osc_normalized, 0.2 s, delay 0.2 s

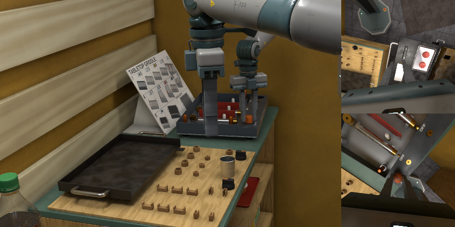R 324 -452 942, 0 -1 -100, -99 -14 0, 30. L 542 328 1199, 0 0 -100, 0 100 0, 28. Base. Camera 629 1234 1528, -1 -95 -31, -100 3 -6

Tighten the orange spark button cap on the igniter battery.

[0.000, 0.000, 0.000, 0.003, -0.002, -0.087, 1.00, 0.000, 0.000, 0.000, 0.000, 0.000, 0.000, 0.57, 0.000, 0.000, 0.000]
